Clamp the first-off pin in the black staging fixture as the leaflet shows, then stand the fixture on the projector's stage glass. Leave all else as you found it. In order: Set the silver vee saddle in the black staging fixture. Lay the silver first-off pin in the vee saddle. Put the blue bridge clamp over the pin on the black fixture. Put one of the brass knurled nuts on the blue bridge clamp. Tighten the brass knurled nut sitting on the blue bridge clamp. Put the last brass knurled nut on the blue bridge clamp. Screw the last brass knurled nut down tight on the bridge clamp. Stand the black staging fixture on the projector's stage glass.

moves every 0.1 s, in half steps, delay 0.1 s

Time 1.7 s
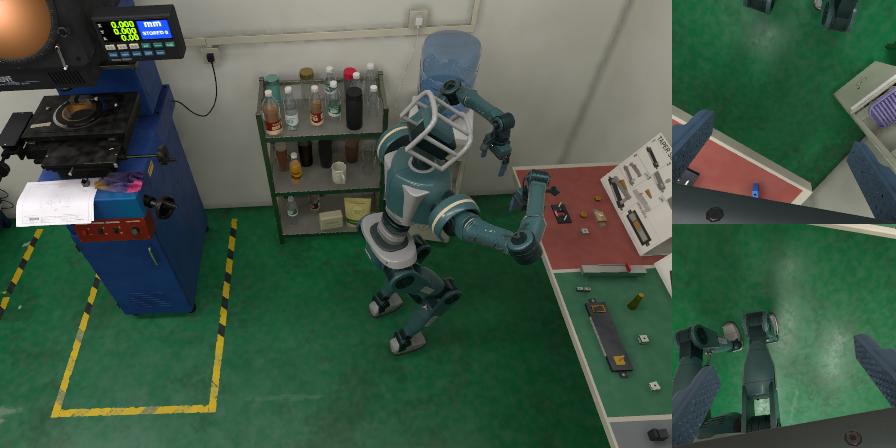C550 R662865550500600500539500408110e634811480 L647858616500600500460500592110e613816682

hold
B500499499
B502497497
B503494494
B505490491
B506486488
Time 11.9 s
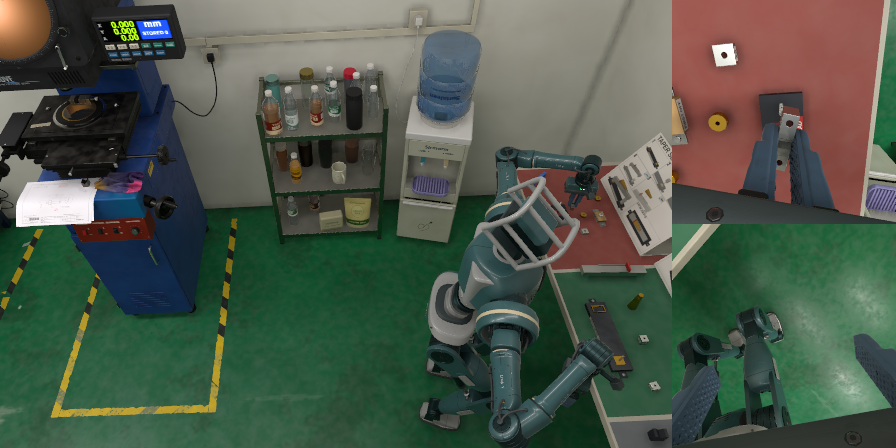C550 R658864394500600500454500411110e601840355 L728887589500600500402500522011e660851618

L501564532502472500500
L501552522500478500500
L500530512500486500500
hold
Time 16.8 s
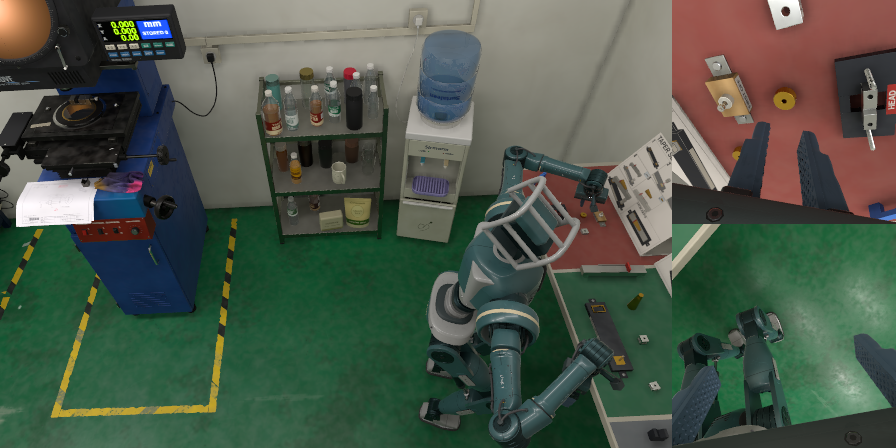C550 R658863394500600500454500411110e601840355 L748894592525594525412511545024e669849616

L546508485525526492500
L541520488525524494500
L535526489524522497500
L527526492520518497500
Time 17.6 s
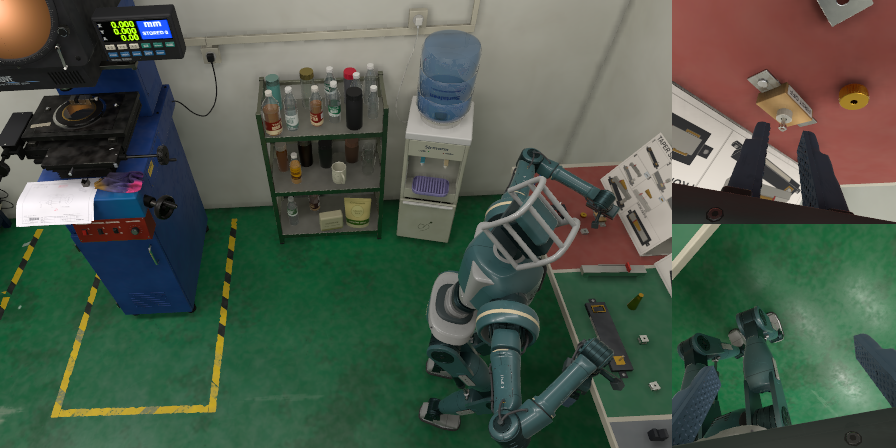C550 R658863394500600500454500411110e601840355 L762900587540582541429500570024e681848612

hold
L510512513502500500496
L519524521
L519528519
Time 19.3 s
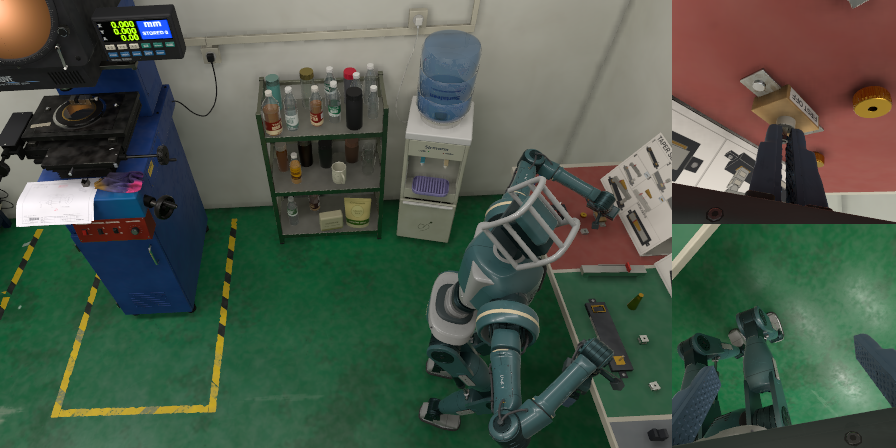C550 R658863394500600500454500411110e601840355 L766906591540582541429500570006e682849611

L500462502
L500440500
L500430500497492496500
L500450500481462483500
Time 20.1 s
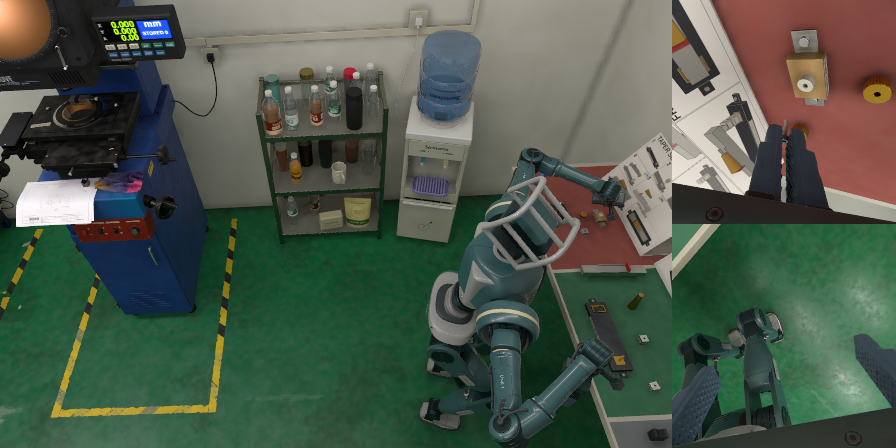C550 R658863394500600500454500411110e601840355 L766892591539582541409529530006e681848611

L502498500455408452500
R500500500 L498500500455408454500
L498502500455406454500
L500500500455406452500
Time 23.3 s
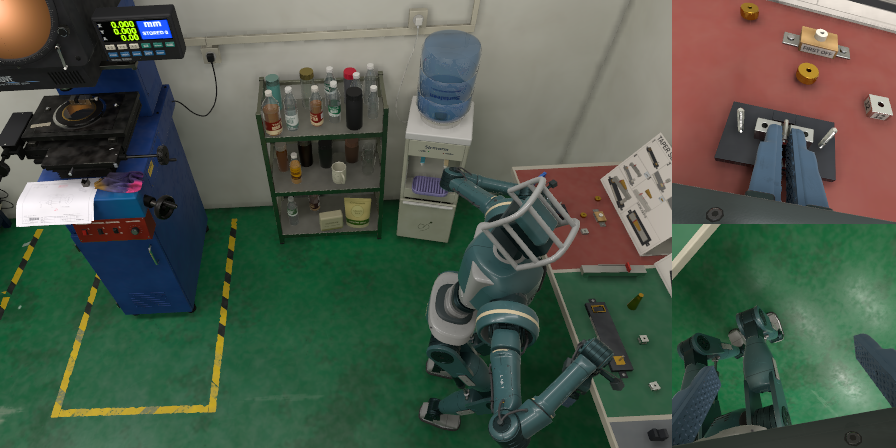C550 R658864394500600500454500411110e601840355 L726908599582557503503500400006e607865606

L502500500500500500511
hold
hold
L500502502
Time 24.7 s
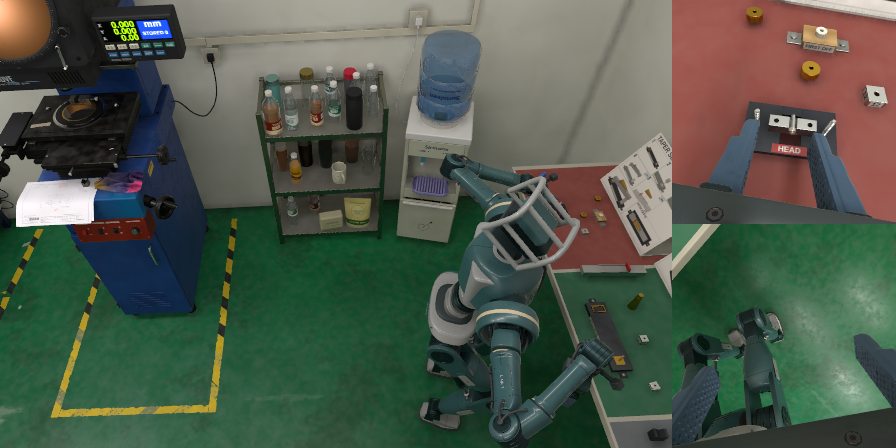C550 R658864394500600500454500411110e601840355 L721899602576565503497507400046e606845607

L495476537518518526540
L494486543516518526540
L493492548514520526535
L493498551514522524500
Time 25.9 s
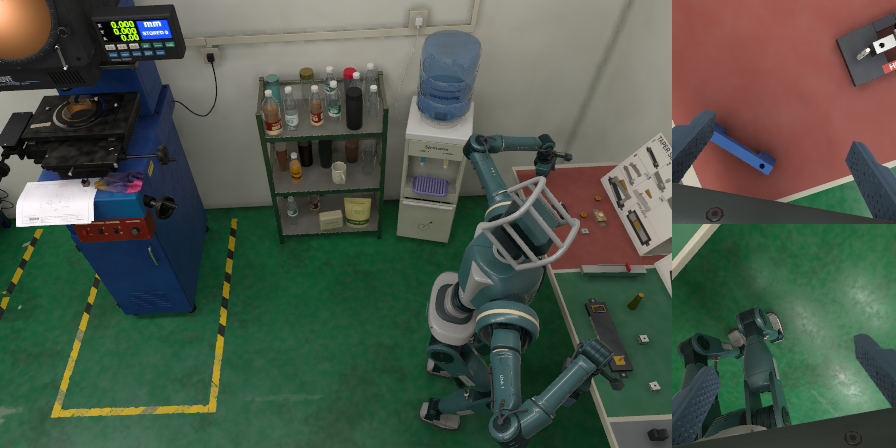C550 R658864394500600500454500411110e601840355 L717894632530595501444518419108e628830614

L491508552506524525500
L493518548504524526500
L494526543503524524500
L495528533501522520500
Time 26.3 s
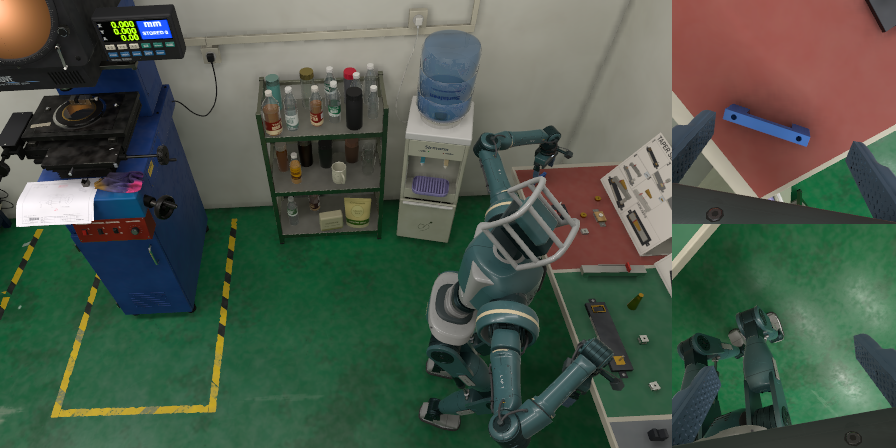C550 R658864394500600500454500411110e601840355 L716897643512599500427508432108e639832617

L496524525500516516500
L498514512501508510500
L499506504
hold
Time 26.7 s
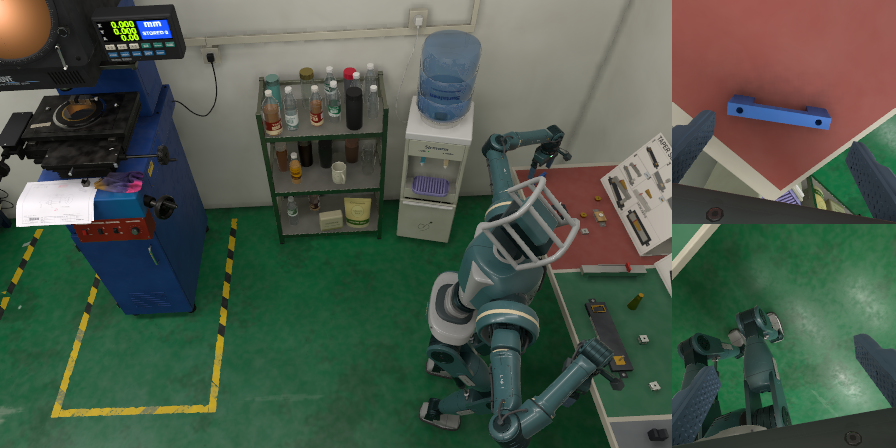C550 R658864394500600500454500411110e601840355 L715902648500600500419499441108e646834618

hold
L508518499500494498500
L516534496500488498500
L512540496
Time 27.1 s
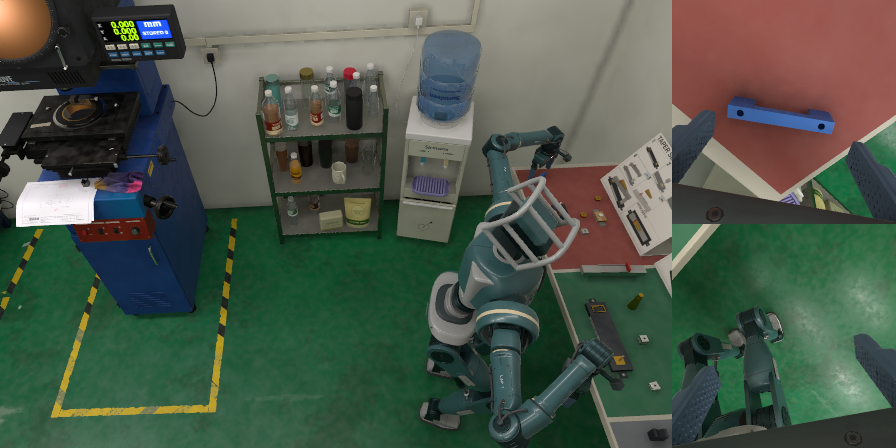C550 R658864394500600500454500411110e601840355 L716904648500600500421500439108e647835618

L504532499500496500500
L500522500
L500512498
L500506500
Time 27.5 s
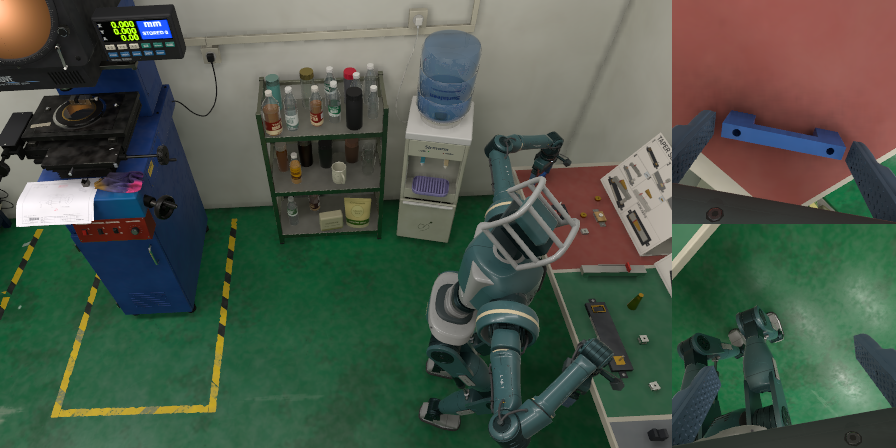C550 R658864394500600500454500411110e601840355 L717910647500600500423500436108e649836618

L500502500
hold
L500500500500500500472
L500500500
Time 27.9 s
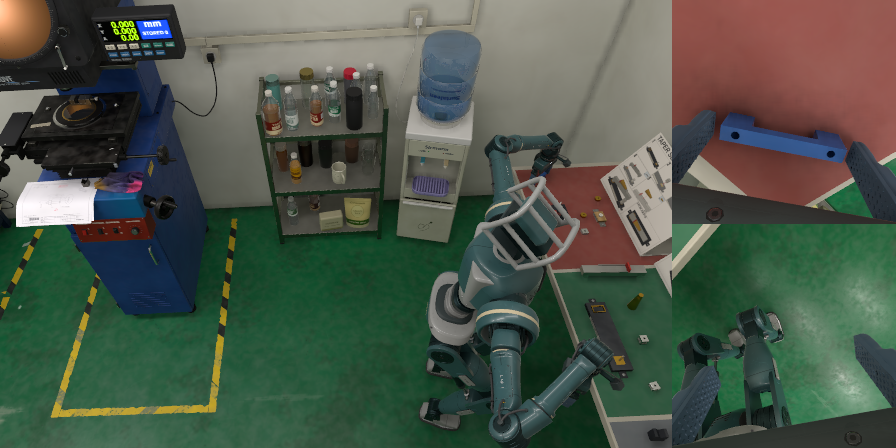C550 R658864394500600500454500411110e601840355 L717911647500600500423500436107e650836618

hold
hold
hold
hold
L500484500
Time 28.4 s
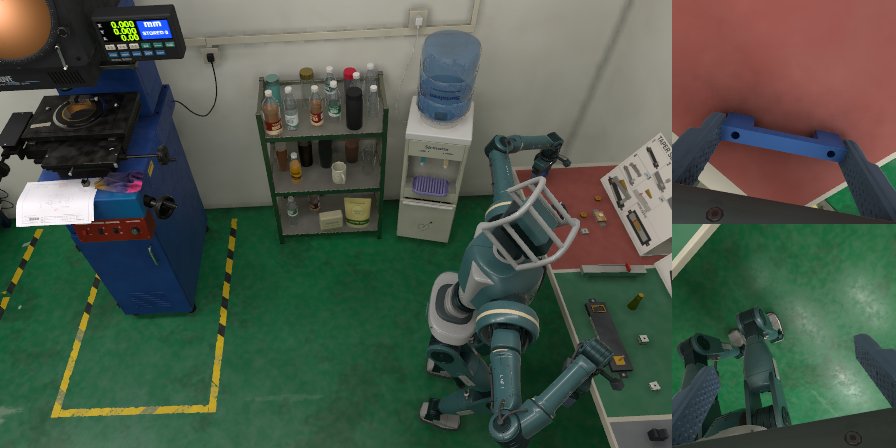C550 R658864394500600500454500411110e601840355 L717911647500600500423500436093e650836618

L501466496500496500500
L504442485502484500500e484492498
L506428473502470500500e482492499
L508432460500464500500
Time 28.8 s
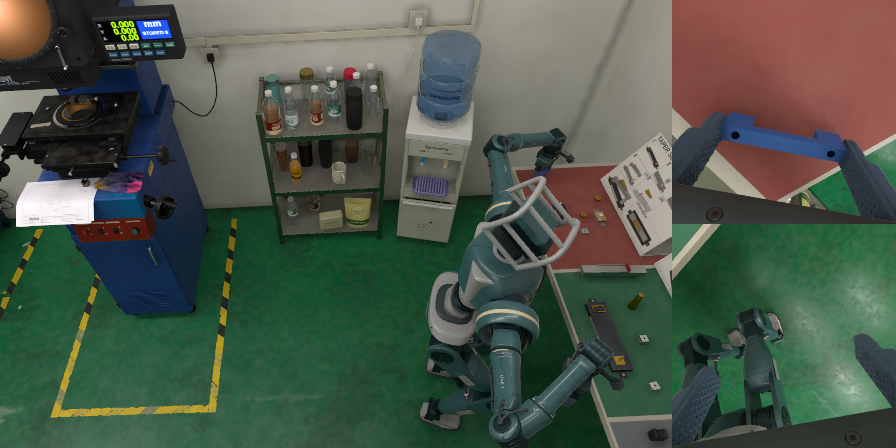C550 R658864394500600500454500411110e601840355 L717902645500600501428501431093e648835618

L513448448500464500500
L517470437500464500500
L517486425500462500500
L518496418500462498500
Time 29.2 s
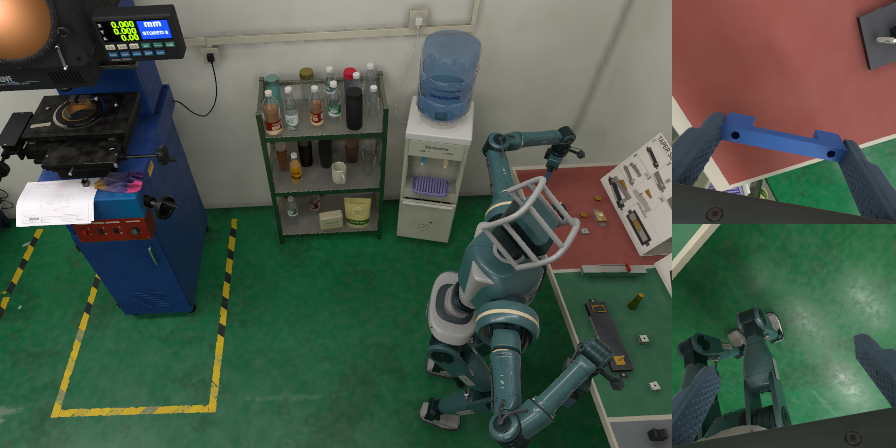C550 R658864394500600500454500411110e602840355 L720892633500600501449501414093e646833617

L520498416500462498500
L522500416498462500500
L522502414498462500500
L520508418500464500500
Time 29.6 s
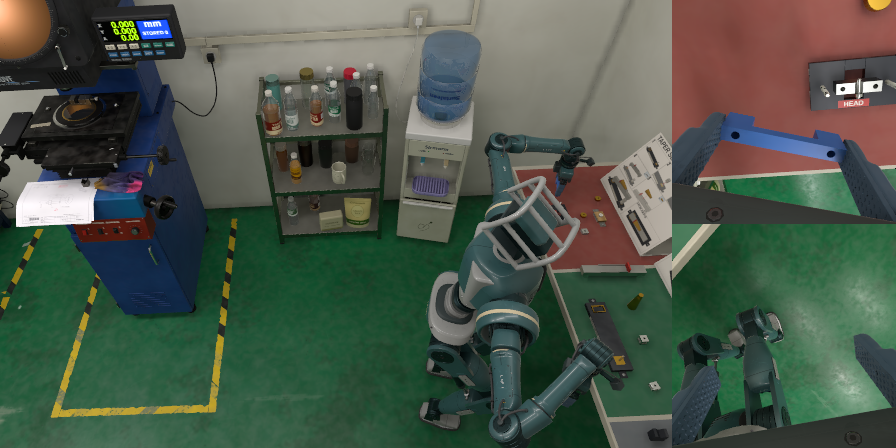C550 R658864394500600500454500411110e602840355 L724892615500600501475501403093e648832617

L517516425500464500500e527520502
L515526439500468498500
L512530456500476498500
L505520477500486500500
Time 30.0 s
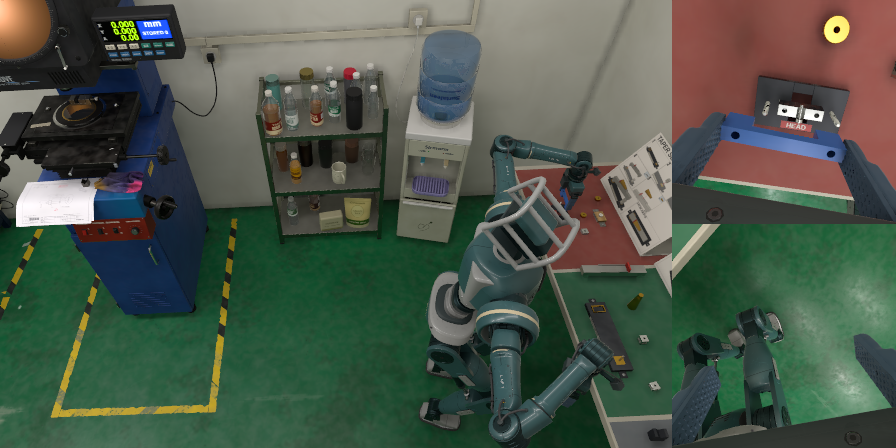C550 R658864394500600500454500411110e601840355 L728896601500600501499501400093e654836618

hold
L500500500
hold
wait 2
L500500500498500500500
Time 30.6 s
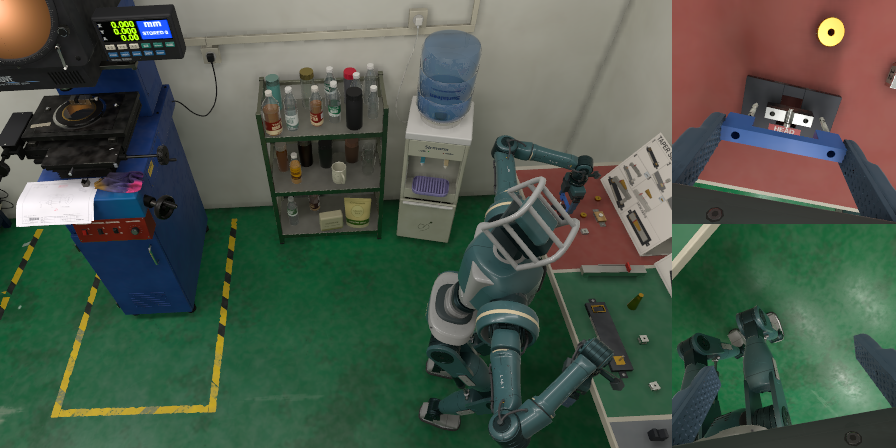C550 R658864394500600500454500411110e601840355 L728898599500600501503501400093e655837618

L500502498
L501506496498500502500
L501508496496500503500
L501510496
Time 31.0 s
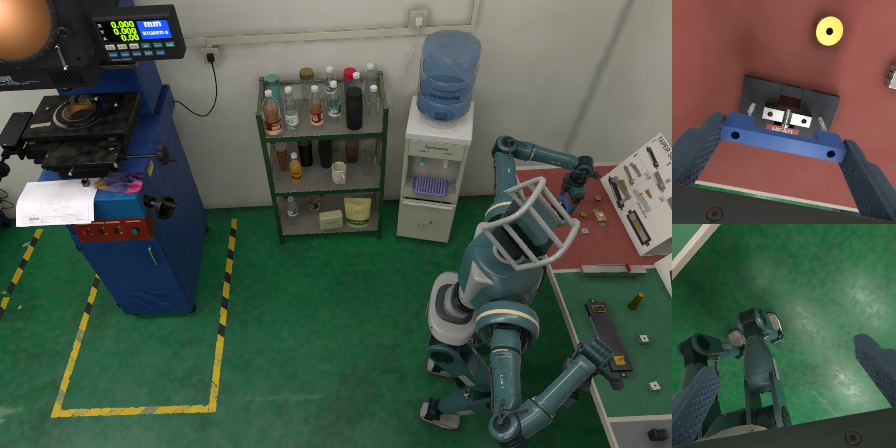C550 R658864394500600500454500411110e601840355 L728899598499600499503499400093e656837618

L500512498
L500512498
L500512500
L500510500
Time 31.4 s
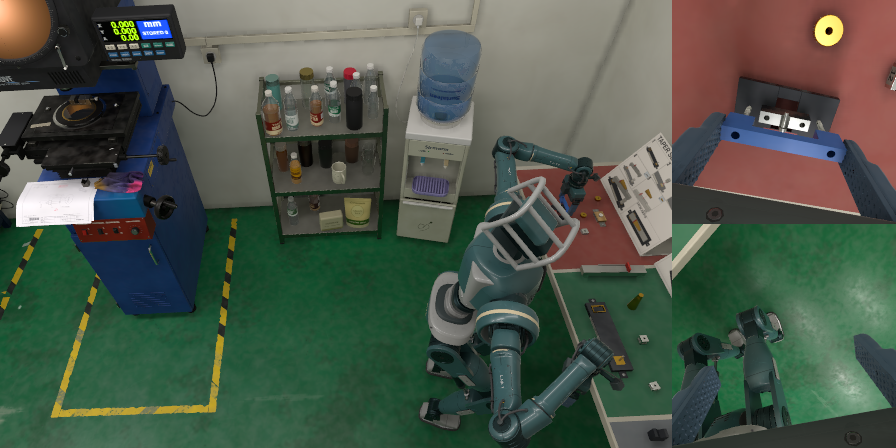C550 R658864394500600500454500411110e601840355 L728901598499600498503498400093e656837618

L500510500
L502510500
L502512500
L502512500
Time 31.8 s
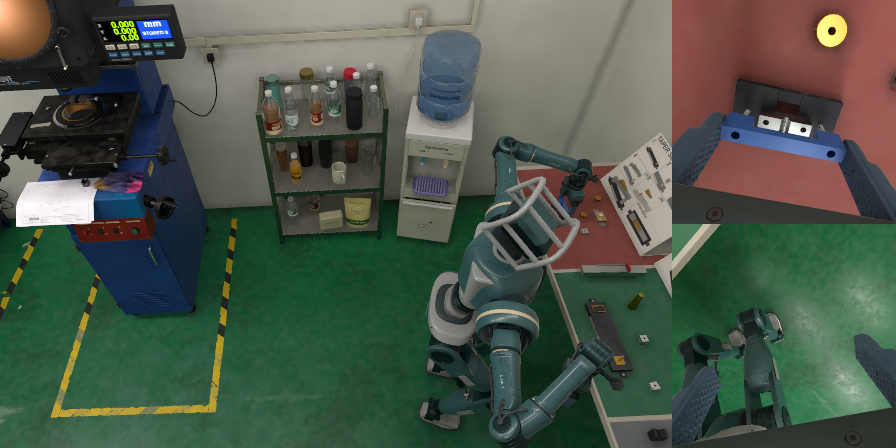C550 R658864394500600500454500411110e601840355 L728903598498600498503498400093e657837618

L502510500
L502510500
L500512500
L500512500
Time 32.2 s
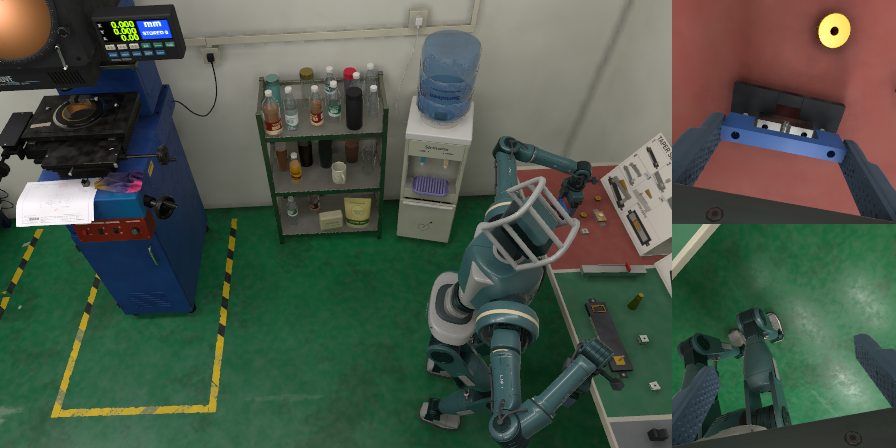C550 R658864394500600500454500411110e601840355 L728906598498600498503498400093e657838618

L500510500
L500510500
L500510500
hold
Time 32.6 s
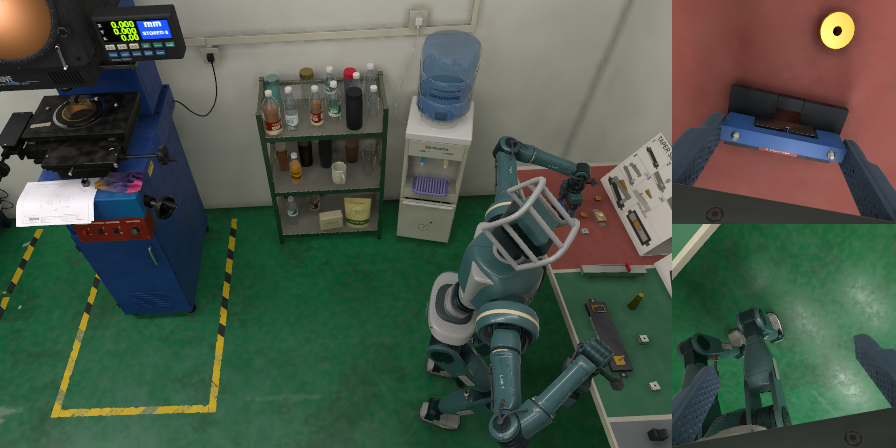C550 R658864394500600500454500411110e601840355 L728908598499600498503498400093e657838618

hold
hold
L500500500500500500511
hold
hold
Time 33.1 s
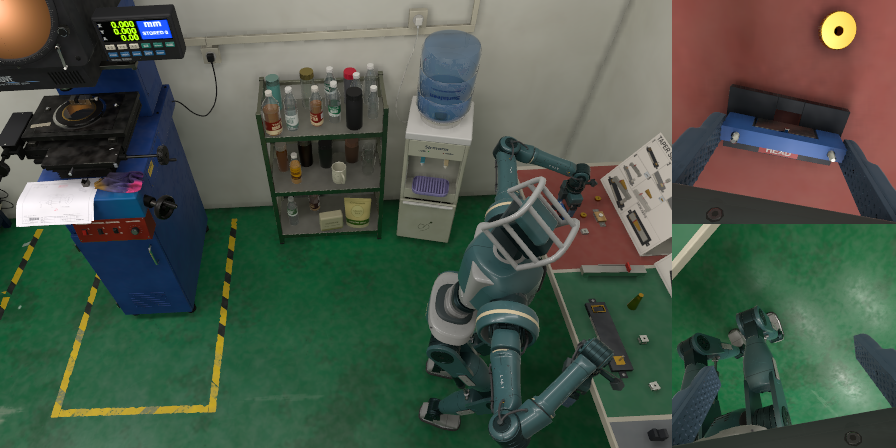C550 R658864394500600500454500411110e601840355 L728909598499600498503498400095e657838618

hold
L500492500
L500476500
L509456505500492500460
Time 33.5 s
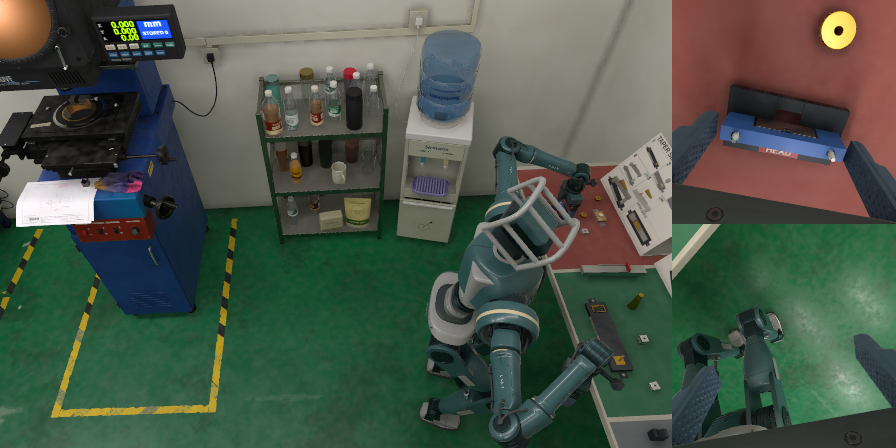C550 R658864394500600500454500411110e601840355 L728908598499600498503498400104e657838618

L524442511500480500460
L541448516500470500460
L554462522502466500460
L563478527502464500460
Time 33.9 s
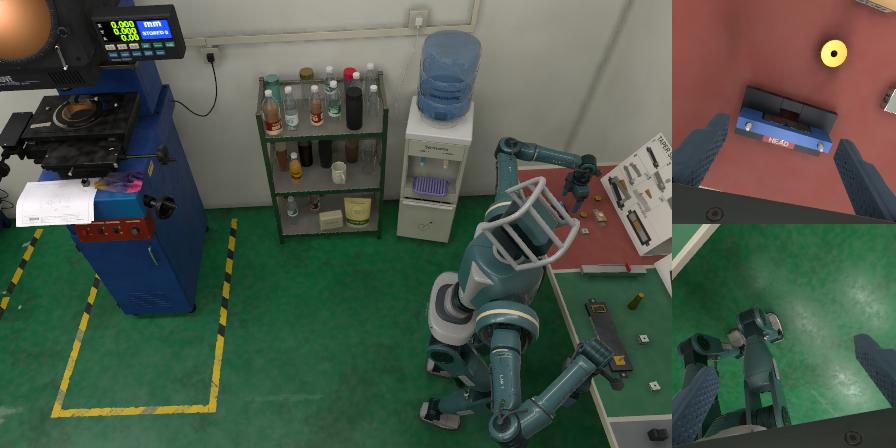C550 R658864394500600500454500411110e601840355 L733898600499600498516498401082e660839618

L569492530502462500467
L573498530502462500500
L571500530502464498500
L573500532502464498500e570536470
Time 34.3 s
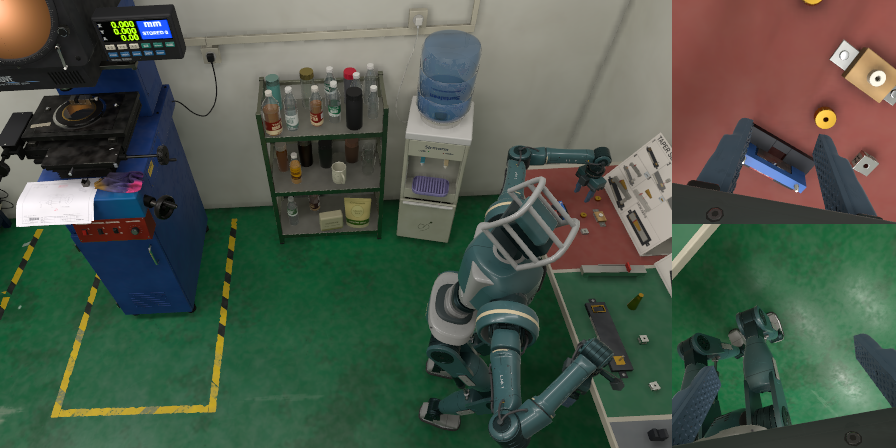C550 R658864394500600500454500411110e601840355 L747895606499600498542499409046e673849615

L571500532504462497500
L569508528504462497500
L563522527502464500500
L554532524502466498500
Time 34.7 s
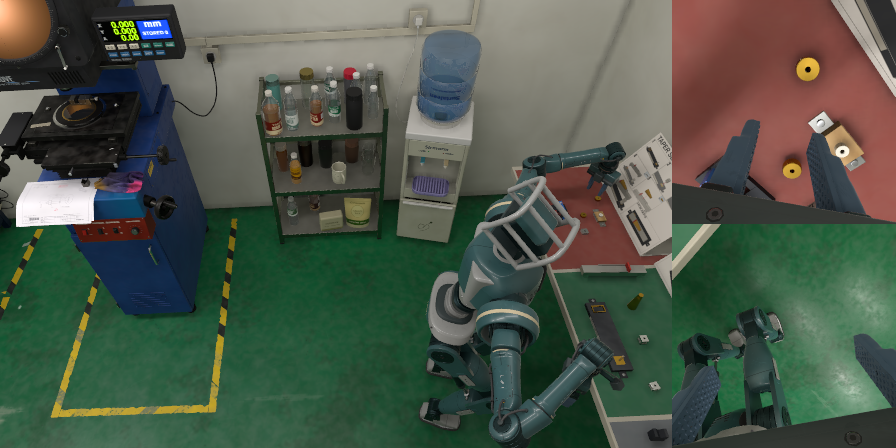C550 R658864394500600500454500411110e602840355 L762895612500600499565499424040e688856607

L541536518504472497500
L524528513504482497500
hold
L502502502500498500500
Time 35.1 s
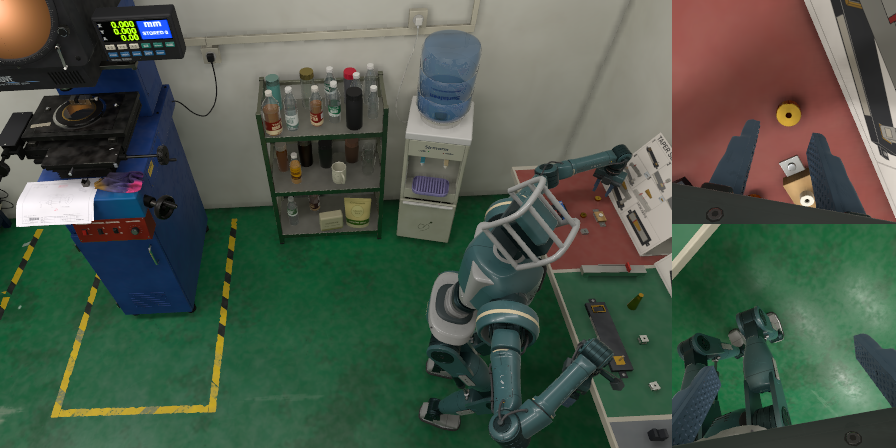C550 R658864394500600500454500411110e602840355 L771902615500600500579500439040e697858600

hold
hold
hold
L500504502500490500495
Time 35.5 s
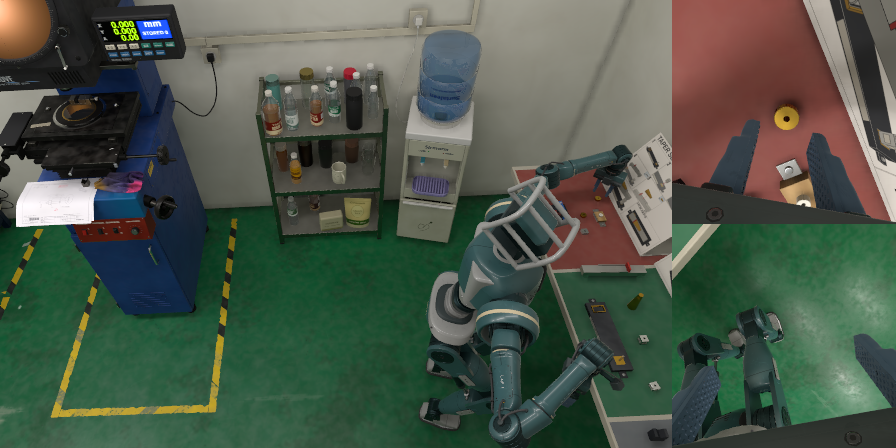C550 R658864394500600500454500411110e602840355 L771902615500600500580500440040e698858600

L502506502500480498500
L502510500502472498500
L502512500502466500500
L502514500500462500500
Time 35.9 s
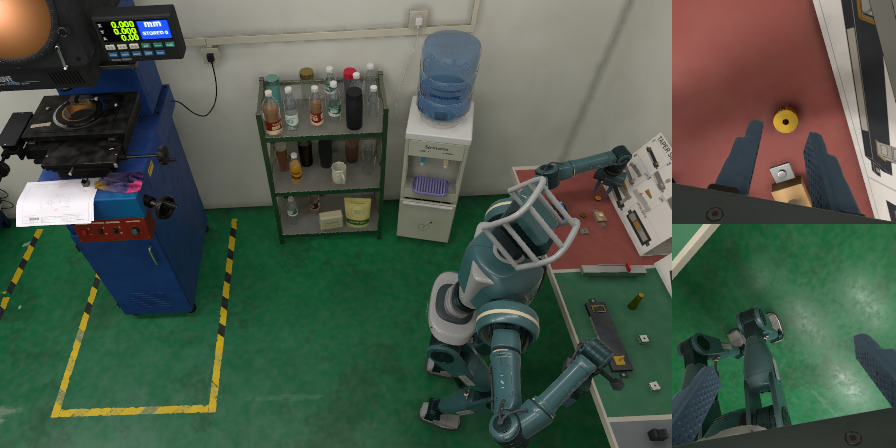C550 R658864394500600500454500411110e602840355 L771904615501600500587500450035e698859600

L502516500500462500500
L502518500500462500500
L502522500500464500500
L502524500500476498500
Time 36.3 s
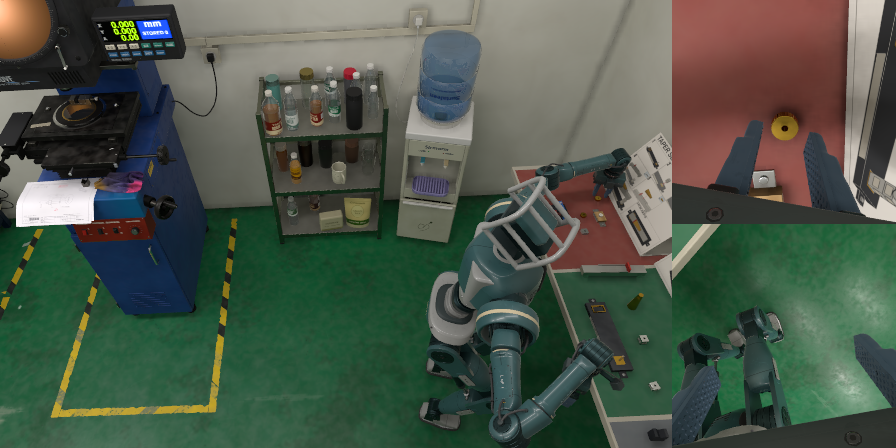C550 R658864394500600500454500411110e602840355 L771907615500600501597500477035e698860599

L500524500500490500500
L500518502500498500500
L500514500
hold
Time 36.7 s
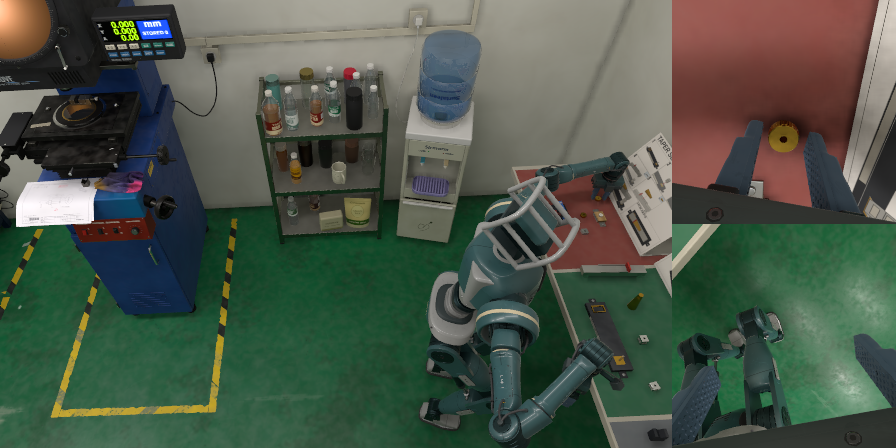C550 R658864394500600500454500411110e601840355 L772912615500600500599500488035e698862599

hold
hold
L502500500500500500481
hold
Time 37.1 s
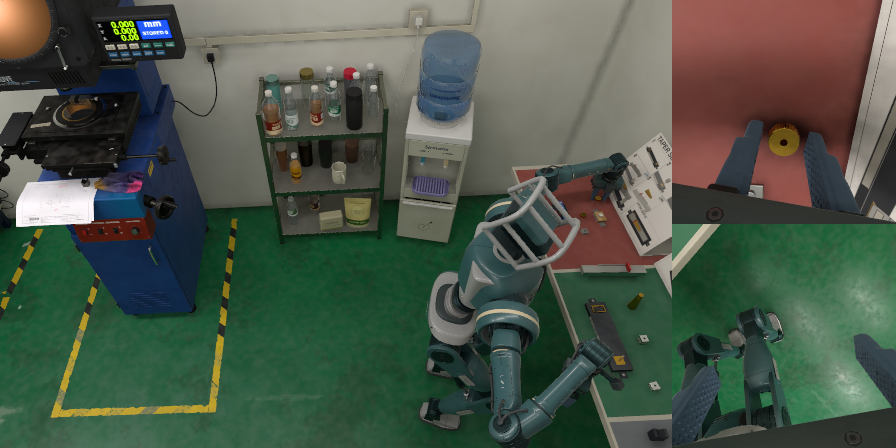C550 R658864394500600500454500411110e602840355 L772913615500600500599500487035e698862599

hold
hold
hold
L498500500500500500492
hold
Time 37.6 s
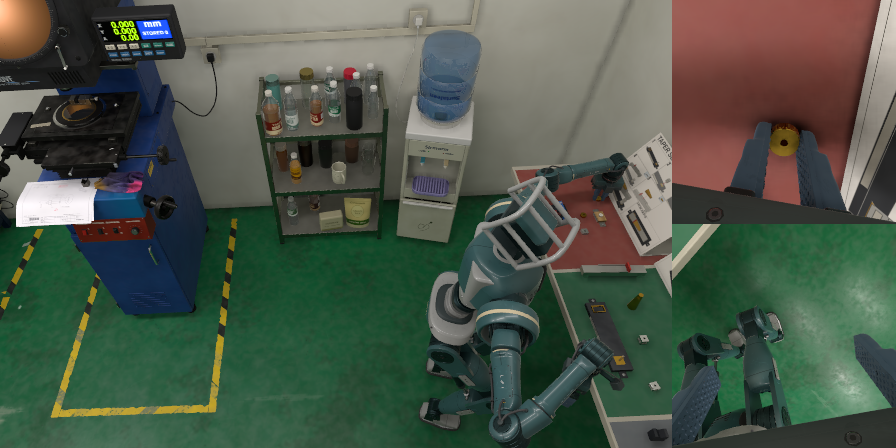C550 R658864394500600500454500411110e602840355 L772913615500600500599500488022e698862599

hold
hold
L500486500
L498468500500496500500
L488448498500486500500
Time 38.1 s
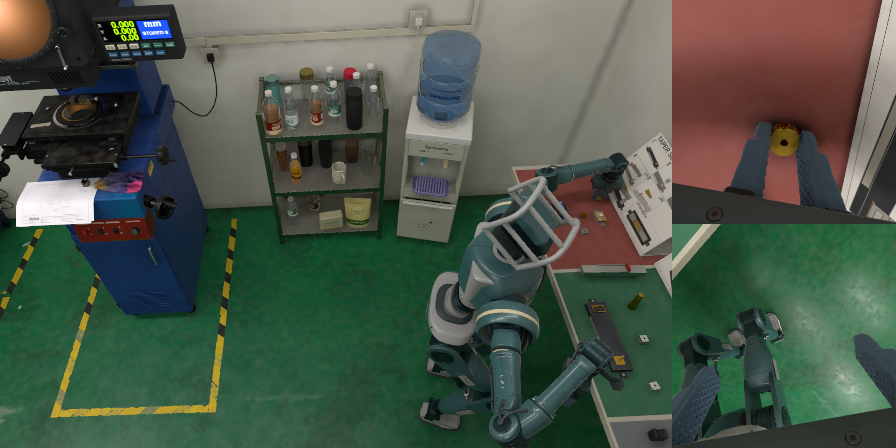C550 R658864394500600500454500411110e602840355 L772912615500600500599500488022e698862599

L475434494500474500500
L464434491500468500500
L456446490500466500500
L444466488498466500500
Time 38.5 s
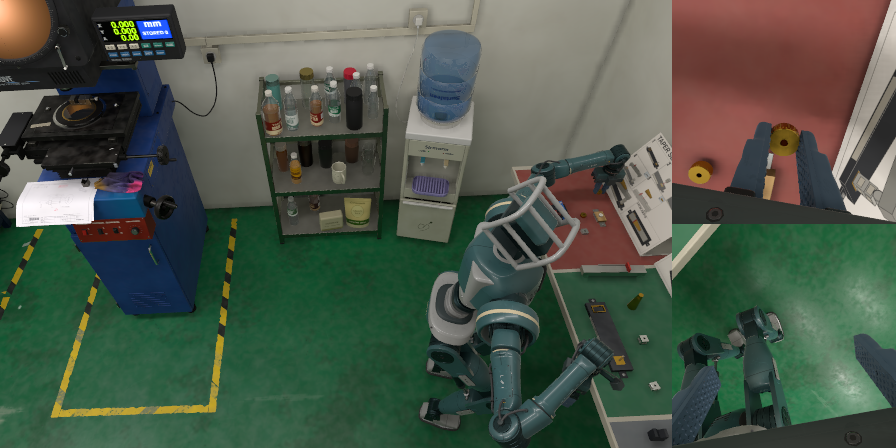C550 R658864394500600500454500411110e602840355 L767899614500600501600500504022e693858603

L433480485498466500500
L427492484498466500500
L423498483498468500500
L420502481498468500500
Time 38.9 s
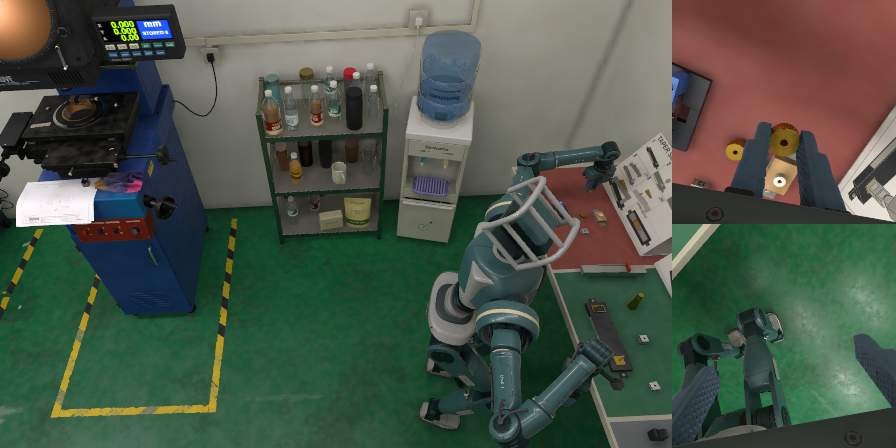C550 R658864394500600500454500411110e602840355 L754894612500600501596499529022e679853612

L420504481498466500500
L422510481498466500500
L427520482498466500500
L442528488498470500500
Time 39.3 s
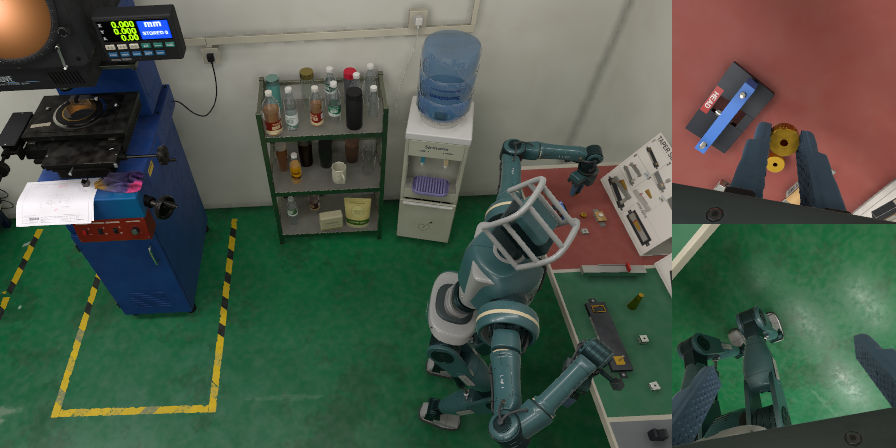C550 R658864394500600500454500411110e601840355 L737895608501600501586499551022e662839617

L458528492498478502500e468482501
L479518495498488502500
hold
hold
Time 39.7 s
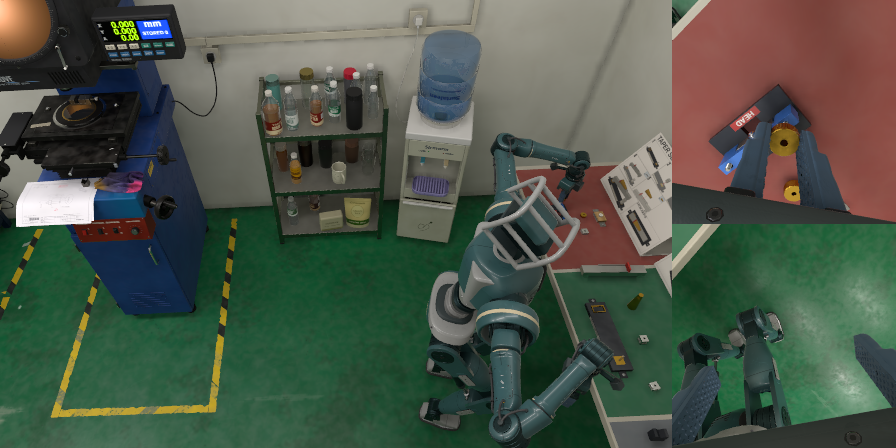C550 R658864394500600500454500411110e602840355 L728900606500600500576500565022e654833617

L500500500
hold
L500502502
L502504502
L502506500
L502508500
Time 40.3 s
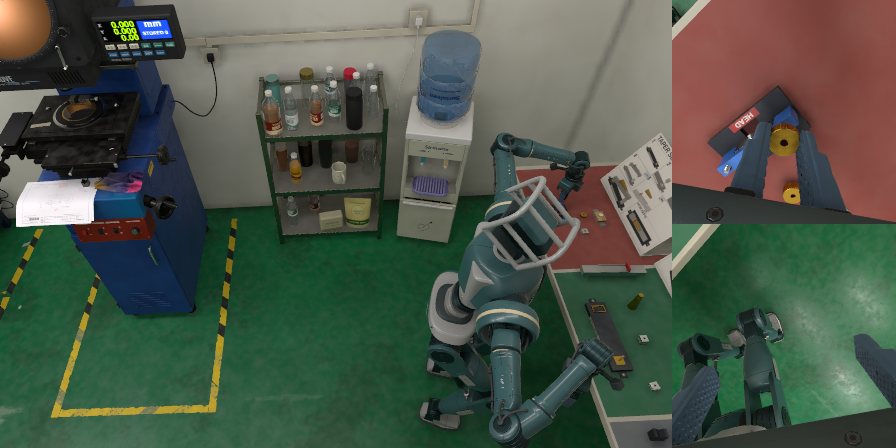C550 R658864394500600500454500411110e602840355 L728900607500600500576500565022e654833617

L502508500
L502508500
L500510500
L500510500
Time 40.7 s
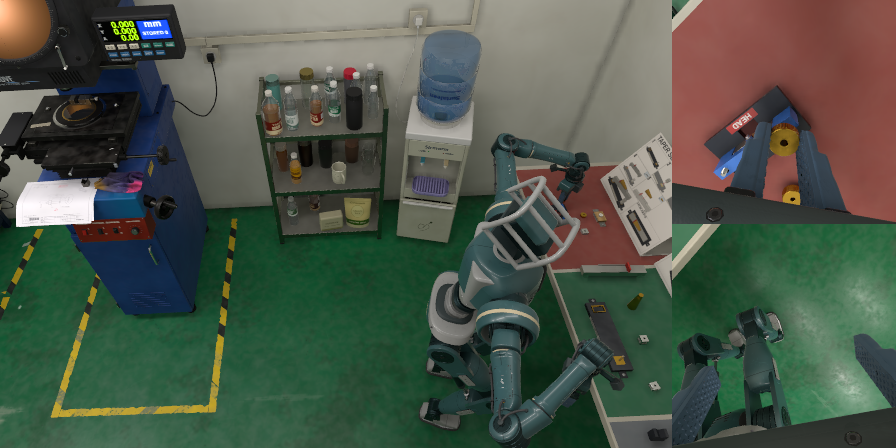C550 R658864394500600500454500411110e602840355 L728902607500600500576500565022e655834617

L500508500
L500506500
L500500500
hold
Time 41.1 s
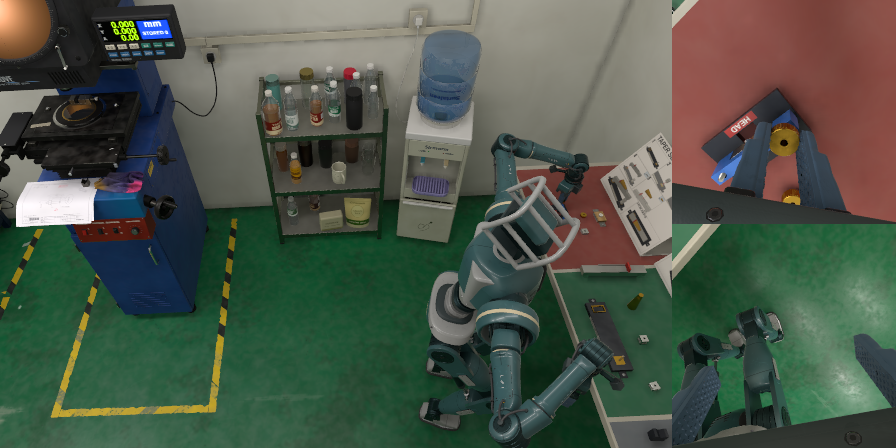C550 R658864394500600500454500411110e602840355 L728903607500600500576500565022e655834617

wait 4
L500500500500508500500
L500502500500546500500
L500502500500588500500
L500502500500608500500
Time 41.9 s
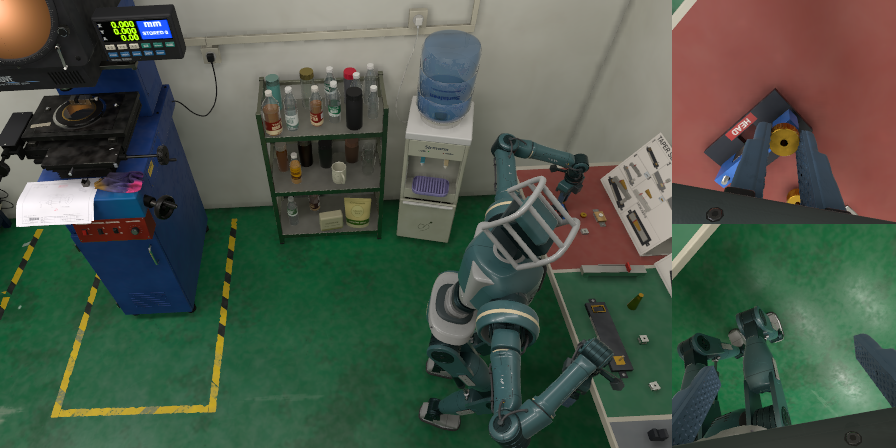C550 R658864394500600500454500411110e602840355 L728903607500600500584500554022e655834617

L500502500498612500500
L500502500498612500500
L500502500498612500500
L500502500500614502500e500510502
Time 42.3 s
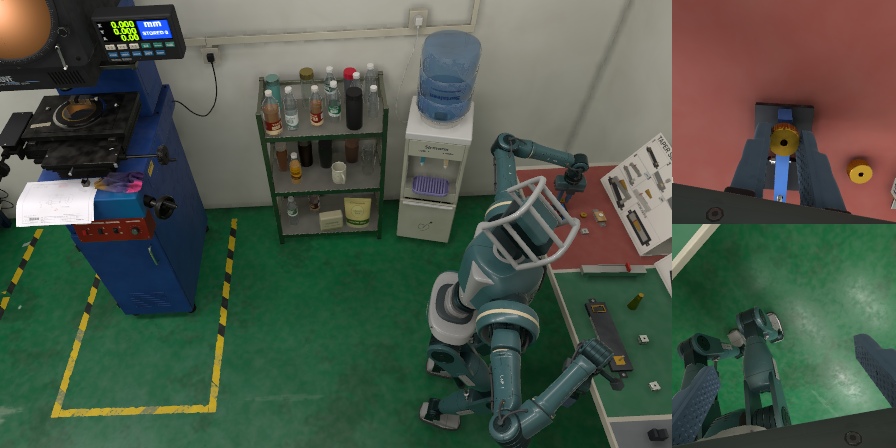C550 R658864394500600500454500411110e602840355 L728903607501600500597499477022e654833617

L500502500500614502500
L500502500500612502500
L500502500500614502500
L500502500500612502500
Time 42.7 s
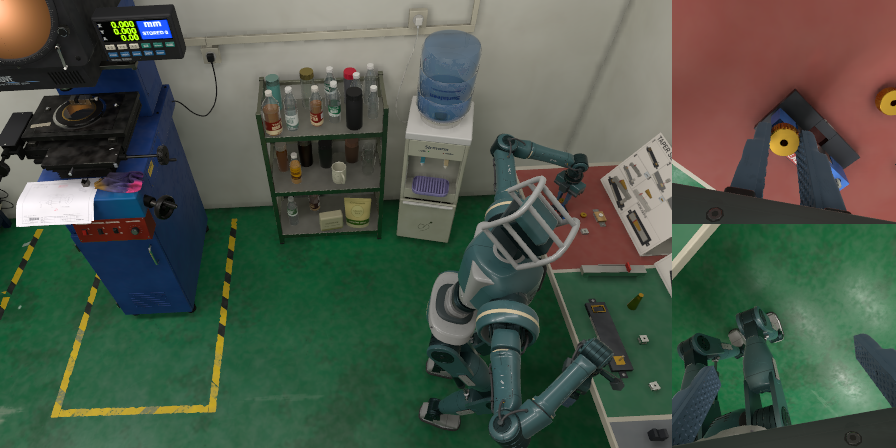C550 R658864394500600500454500411110e602840355 L728903607500600500548499412022e654834618

L500502500500612502500
L500502500500614502500e500510502
L500502500500612502500
L500502500500612502500
